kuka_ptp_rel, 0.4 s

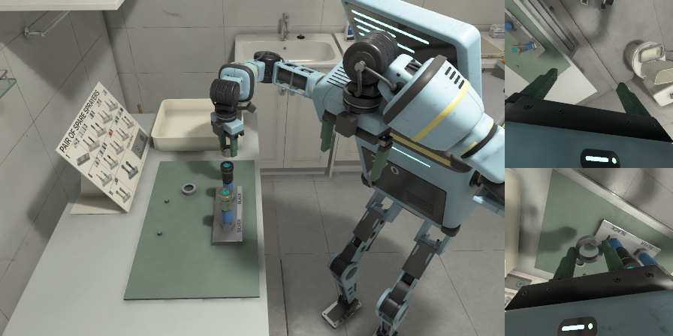R joints 1 88 36 121 93 -100 31, 367 -462 168, 0 0 -100, 2 100 0, 48. L joints 150 10 -76 76 119 -115 76, 431 23 450, 0 0 -100, 0 100 0, 110. Torso joints 399. Base. Camera 955 336 912, -50 -58 -64, -75 66 0

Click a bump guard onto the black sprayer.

R: PTP_REL {A1 -5.88, A2 17.07, A3 3.48, A4 -4.37, A5 10.98, A6 9.33, A7 17.22}
R: GRIP(37.6)
L: PTP_REL {A1 0.08, A2 -0.10, A3 0.02, A4 -0.10, A5 0.01, A6 -0.04, A7 0.02}
